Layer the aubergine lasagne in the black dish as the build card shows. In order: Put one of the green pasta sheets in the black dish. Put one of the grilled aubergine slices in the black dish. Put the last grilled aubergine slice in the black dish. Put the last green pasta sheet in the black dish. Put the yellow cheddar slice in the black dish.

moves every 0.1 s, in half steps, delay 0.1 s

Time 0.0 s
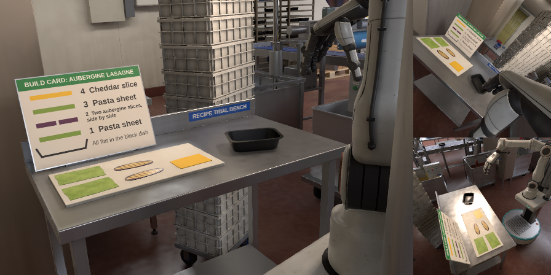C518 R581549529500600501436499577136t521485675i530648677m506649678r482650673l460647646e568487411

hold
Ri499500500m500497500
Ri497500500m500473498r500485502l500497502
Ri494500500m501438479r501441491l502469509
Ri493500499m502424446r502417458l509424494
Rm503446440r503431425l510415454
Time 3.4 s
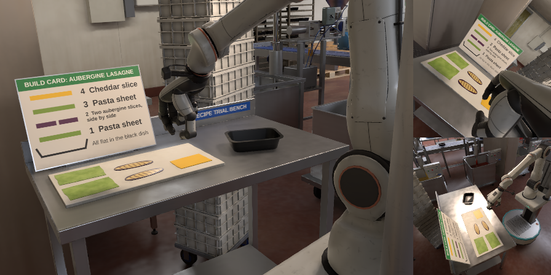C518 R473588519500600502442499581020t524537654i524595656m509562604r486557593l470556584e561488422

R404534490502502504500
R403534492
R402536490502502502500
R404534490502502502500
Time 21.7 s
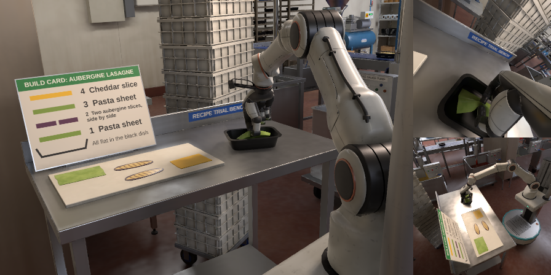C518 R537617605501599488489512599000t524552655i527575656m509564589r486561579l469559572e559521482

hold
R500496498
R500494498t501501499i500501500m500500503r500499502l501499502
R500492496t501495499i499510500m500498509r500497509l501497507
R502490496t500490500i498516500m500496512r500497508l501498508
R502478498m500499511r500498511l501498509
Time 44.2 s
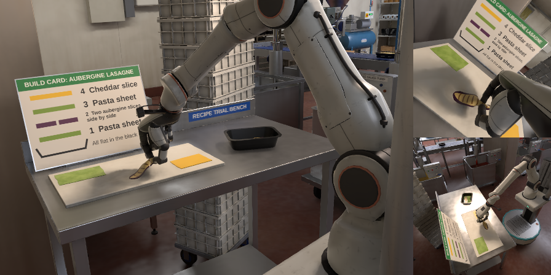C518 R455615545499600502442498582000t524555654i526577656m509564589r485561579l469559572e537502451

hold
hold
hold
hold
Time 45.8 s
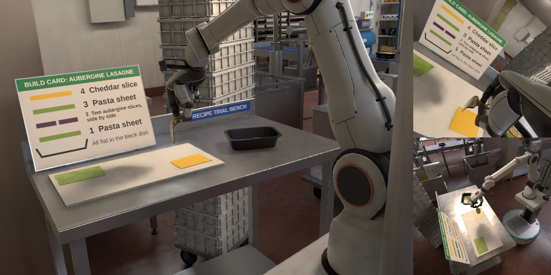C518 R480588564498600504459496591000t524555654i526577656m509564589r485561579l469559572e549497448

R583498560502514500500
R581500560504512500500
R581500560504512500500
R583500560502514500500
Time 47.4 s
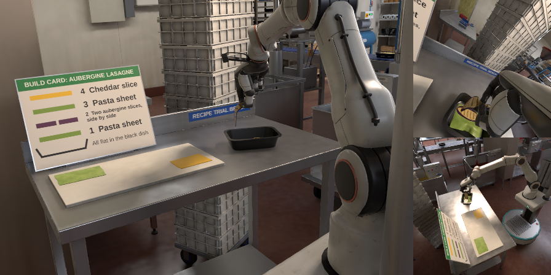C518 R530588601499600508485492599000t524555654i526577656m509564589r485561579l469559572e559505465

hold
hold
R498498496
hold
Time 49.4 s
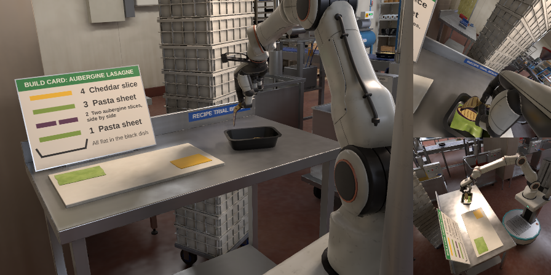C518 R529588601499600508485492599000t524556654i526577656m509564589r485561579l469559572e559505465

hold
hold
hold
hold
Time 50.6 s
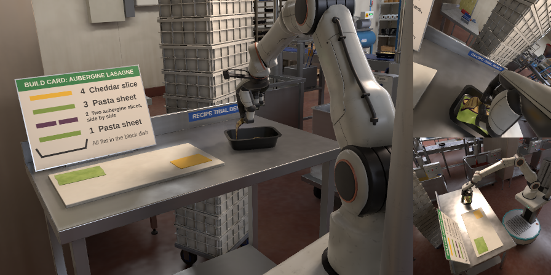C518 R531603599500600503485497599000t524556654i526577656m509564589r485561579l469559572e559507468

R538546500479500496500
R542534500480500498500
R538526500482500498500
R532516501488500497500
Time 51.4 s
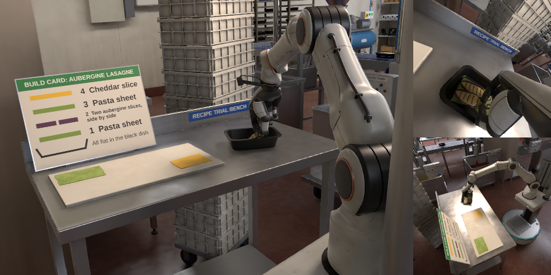C518 R543616599502598482485519597000t524556655i526577656m509564589r485561579l469559572e562519481

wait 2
R500496498
R500494498t501500499i500500499m500499504r500499502l501499502
R500492498t500490500i498511500m500497510r500498505l501497508
R500490498t500482502i498517500m500496512r500497511l501498508
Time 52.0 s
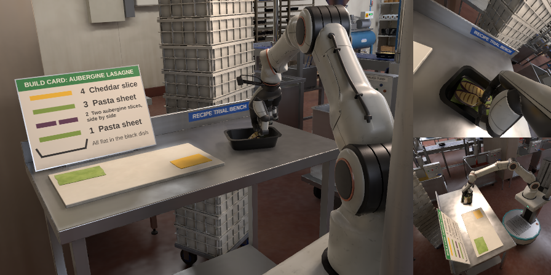C518 R543615599503598482485518597000t524555654i526578656m509563591r485560581l469558573e562518480

R500478498t500483503i498516501m499500511r500498507l501498509
R498464496t500490501i499509500
R479456488t500497499m500502504r500500503
R455458479m500500502l500500502
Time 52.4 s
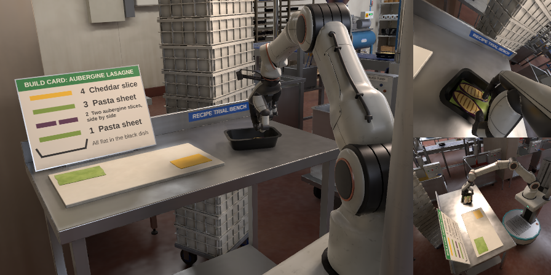C518 R541609599502598482485518597021t524537656i524596656m509562604r486558590l470556583e562516478

R428470465502496500500t500500499r500500503
R413482459504492500500r500500502
R405492454504492500500r500499502l501500500
R405494454504494502500
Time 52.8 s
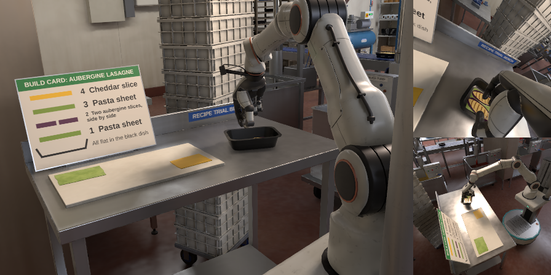C518 R526605592503599484482516597021t524537655i524596656m509562605r486558593l469556585e557512474

R403496454502494502500
R407498456502492502500
R405502456504492504500
R405502456504494504500
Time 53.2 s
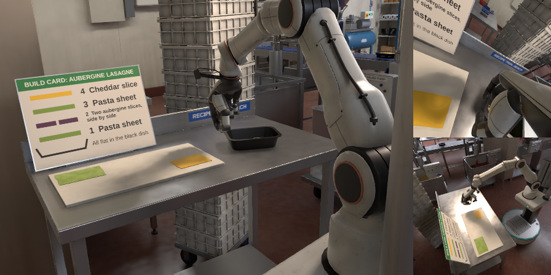C518 R505605583503599487477513596021t524537655i524596656m509562605r486557594l470556585e550508467

R405502456504494502500
R405504456504492502500
R405504456504492504500
R407504456504494504500
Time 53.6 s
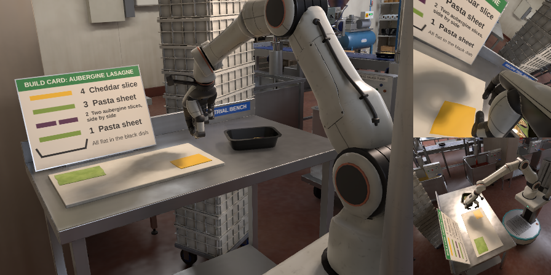C518 R481606573502600491471509595021t524537655i524596656m509562605r486557594l470556585e542507462

R407504454504494504500
R405504454504492502500
R407504456504492502500
R407506458504494504500
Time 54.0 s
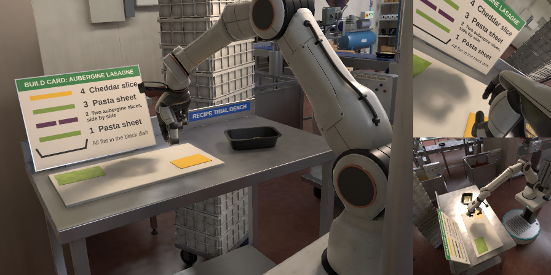C518 R462607564502600494467506594021t524537655i524596656m509562605r486557594l470556585e536508460

R405504458504494504500
R405504456504492504500
R407504456504492504500
R407504456504492504500
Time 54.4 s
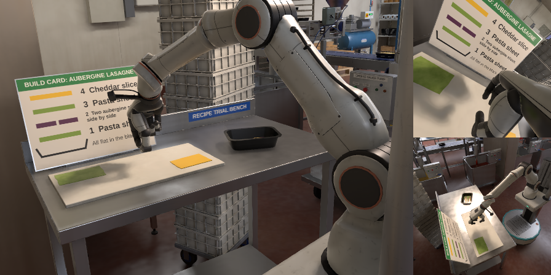C518 R438608554501600498461502592021t524537655i524596656m509562605r486557594l470556585e525512457

R407504458504494502500
R407504458504494502500
R409504457504492504500
R409504457504492504500
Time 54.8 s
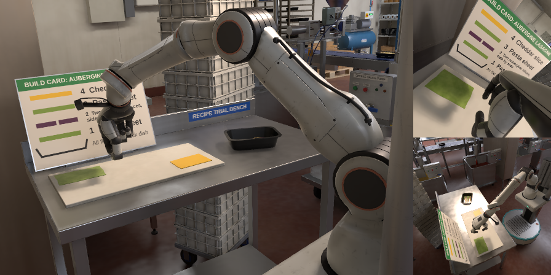C518 R417610545500600501456499590021t524537655i524596656m509562605r486557594l470556585e515519455

R422502464504494504500
R437502471504496504500
R454500479502496504500
R468500485
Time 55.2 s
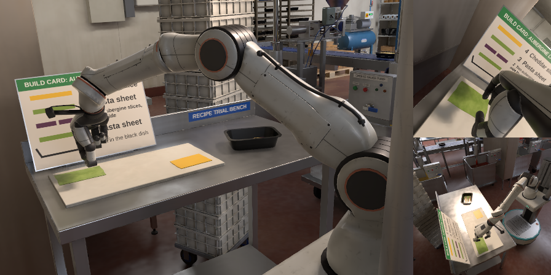C518 R402611538499600503453497588021t524537655i524596656m509562605r486557594l470556585e508526454

R485498494
hold
hold
hold
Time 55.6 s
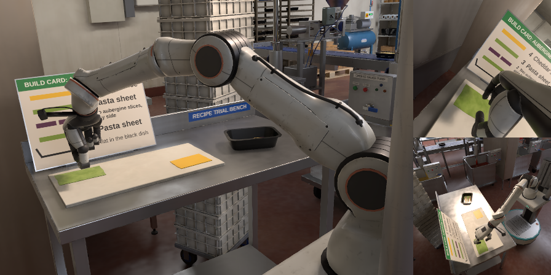C518 R400611537499600503453496588021t524537655i524596656m509562605r486557594l470556585e506528453

hold
hold
R504496502
R506496501
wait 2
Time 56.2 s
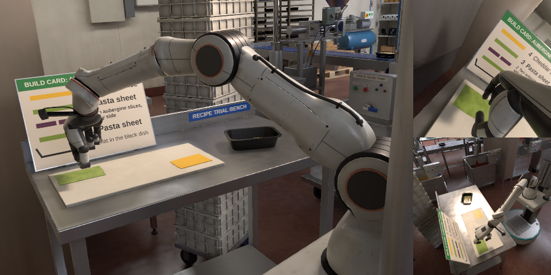C518 R400611538498600503453496588021t524537655i524596656m509562605r486557594l470556585e507527453

hold
R502512502
R502528502
R502538502502498500500
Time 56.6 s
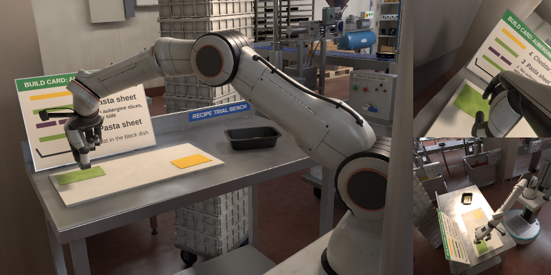C518 R400613538498600503453496588021t524537655i524596656m509562605r486557594l470556585e507528454

R502536502
R504532502
R504526502
R502518500
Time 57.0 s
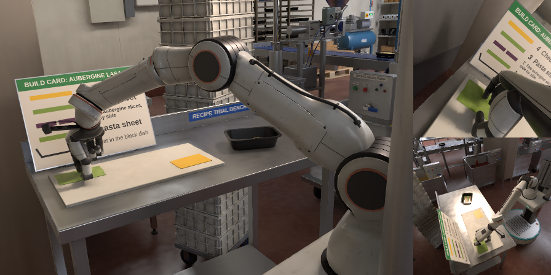C518 R400621538499600504452496588021t524537655i524596656m509562605r486557594l470556585e505530455

R502512500
hold
hold
Rt501505501i500495501
Rt501511501i501489501
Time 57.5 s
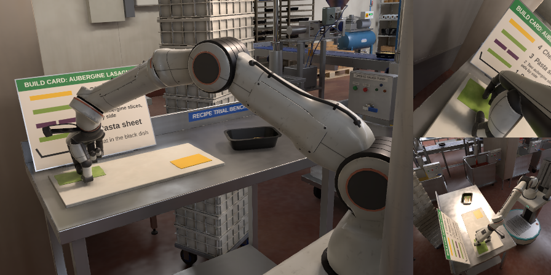C518 R400622538498600504452496588021t523537654i524596656m509562605r486557594l470556585e505531455

R504510500i502488500
Rt500508500i500501500
Rt500505500
Rt500504500
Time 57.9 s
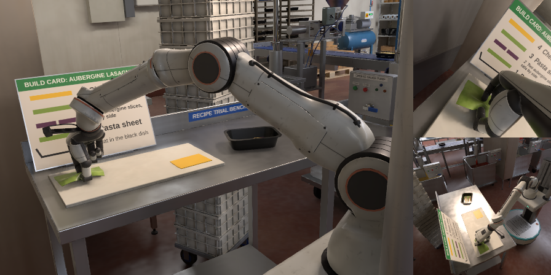C518 R400622538498600504452495588005t524549654i525590655m509562605r486557594l470556585e505531455

Rt500495500i500495500r500500499l500500499
Rt501502497i502486497m500500496r500501496l500500497
Rt502510494i503480493m500500495r500500496l501500496
Rt502515494i503482493m500500495r500500496l501501496
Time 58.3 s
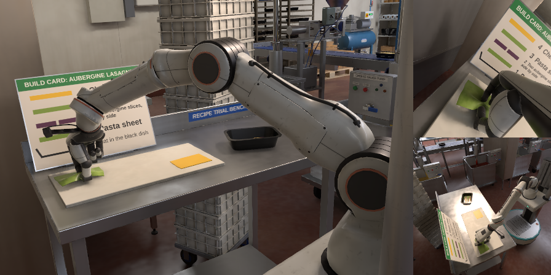C518 R400623539498600504452495588000t525550652i526582654m509561603r486557591l469556583e505531455

Rt501512495i502488495m500500495r500500496l501501496
Rt501511496i502489496m500500496r500501496l501501496
Rt501510496i502489496m500500496r500501496l501501497
R504502498t501509497i502491497m500500496r500501496l500501497
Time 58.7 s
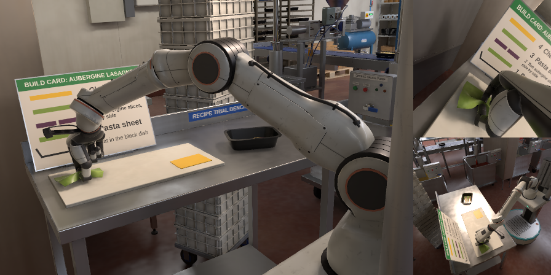C518 R400623539498600504452495588000t525555651i527576653m509561596r486558585l470557577e505531455

Rt500506498i501493498m500500496r500501496l500501497
Rt500504499i500495499m500500496r500501496l500501497
Rt500502500i500497500m500501497l500501497
Rt500502500i500497500m500502497r499502498
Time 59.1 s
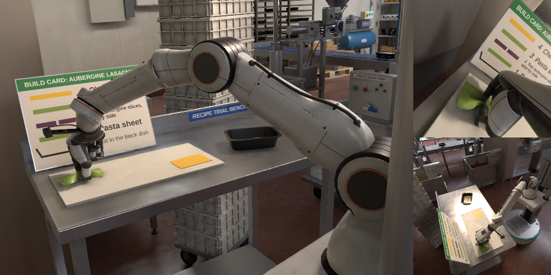C518 R400622539498600504452495588000t525554653i527576654m509562591r486558581l469559573e505531455

Rl500501499
R504498500i500497500r499502499
R504490500
R504480500
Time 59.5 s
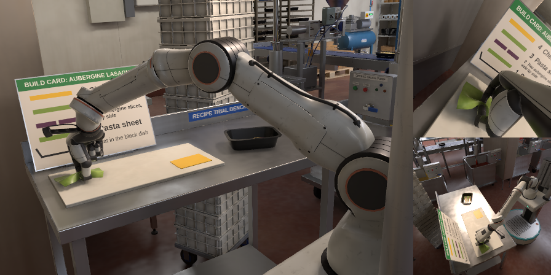C518 R400622538498600504452496588000t525553654i526576655m509563589r485560580l469560572e505531455

R504470500
R502466500
R502468500
R502480498
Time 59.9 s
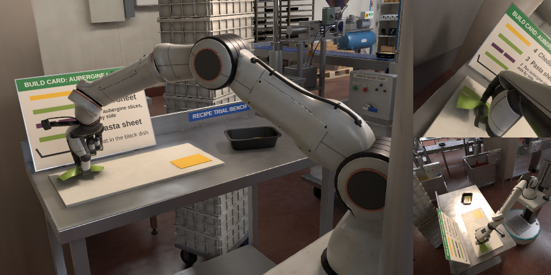C518 R400616539498600504452495588000t525553654i526576655m509563589r485560580l469560572e506529454

hold
hold
hold
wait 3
R506476501
